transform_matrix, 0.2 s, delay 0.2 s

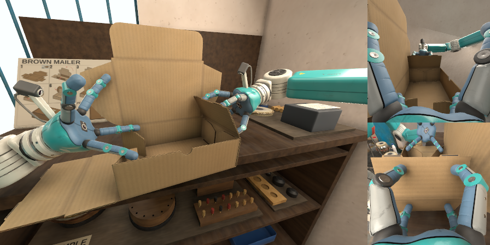R 496 -121 95, -24 90 -36, 75 -7 -66, 100, tips 0 -57 124, 56 0 123, 0 56 123, -58 0 123. L 424 89 136, 18 -92 35, -74 10 66, 126, tips 0 94 108, 94 0 110, 0 -92 112, -91 0 113. Base. Head -5 21. Camera 170 -8 203, 93 -7 -35, -8 -100 0
right matrix: 0.615 0.751 -0.240 0.496 0.432 -0.066 0.900 -0.121 0.660 -0.657 -0.364 0.095; gripper: 0.100; thumb: 0.000 -0.057 0.124; index: 0.056 0.000 0.123; middle: 0.000 0.056 0.123; ring: -0.058 0.000 0.123
left matrix: 0.647 -0.740 0.182 0.424 0.377 0.103 -0.921 0.089 0.663 0.664 0.345 0.136; gripper: 0.126; thumb: 0.000 0.094 0.108; index: 0.094 0.000 0.110; middle: 0.000 -0.092 0.112; ring: -0.091 0.000 0.113
base: 0.000 0.000 0.000
head: -0.080 0.358

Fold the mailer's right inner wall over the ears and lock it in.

right matrix: 0.593 0.769 -0.238 0.501 0.496 -0.117 0.860 -0.113 0.634 -0.629 -0.451 0.092; gripper: 0.081; thumb: 0.000 -0.045 0.123; index: 0.044 0.000 0.123; middle: 0.000 0.044 0.123; ring: -0.045 0.000 0.123
left matrix: 0.653 -0.733 0.190 0.425 0.367 0.087 -0.926 0.092 0.663 0.674 0.326 0.122; index: 0.094 0.000 0.109; middle: 0.000 -0.104 0.094; ring: -0.104 0.000 0.094
